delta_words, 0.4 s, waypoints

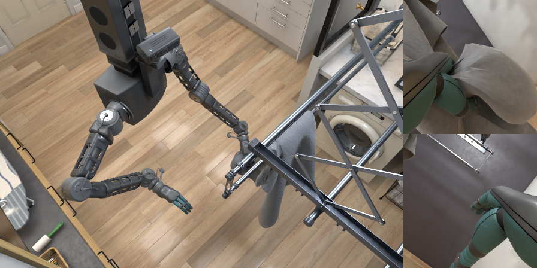R -152 1587 568, 49 79 -37, 64 -61 -46, 96, tips 15 -12 123, 21 106 124, 4 107 126, -13 107 121. L 205 1884 942, 14 82 -56, -18 57 80, 9, tips 19 -36 123, 20 -64 122, 3 -57 129, -12 -59 121. Base. Camera 2785, -3 85 52, 100 4 0

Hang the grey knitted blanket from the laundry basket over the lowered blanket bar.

R down 1t500500500i500500500m500500500r500500500 L right 2 down 1 near 2 tipaway 0 close 9t502462478i500508498m503523488r500504499 B500500500
